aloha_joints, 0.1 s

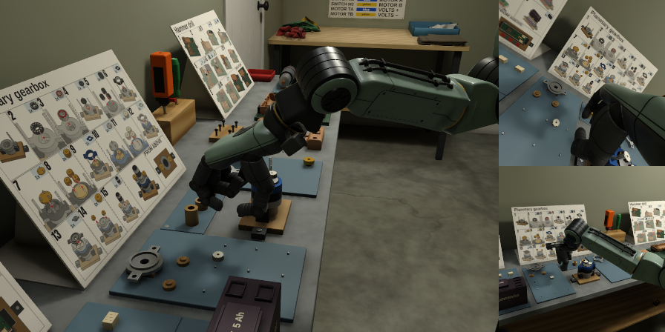R joints -11 11 94 -28 -76 44, 650 25 61, 4 -4 -100, 83 -55 6, 11, tips 22 35 129, 23 78 130, 8 52 90, -13 49 79. Torso joints 766. Camera 753 659 437, -19 -89 -42, -98 21 0
[-0.190, 0.197, 1.637, -0.491, -1.327, 0.763, 0.10, 0.022, 0.035, 0.129, 0.023, 0.078, 0.130, 0.008, 0.052, 0.090, -0.013, 0.049, 0.079, 0.766]

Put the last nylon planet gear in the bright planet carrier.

[-0.201, 0.225, 1.521, -0.446, -1.189, 0.710, 0.10, 0.022, 0.035, 0.129, 0.023, 0.078, 0.130, 0.008, 0.052, 0.090, -0.013, 0.049, 0.079, 0.766]
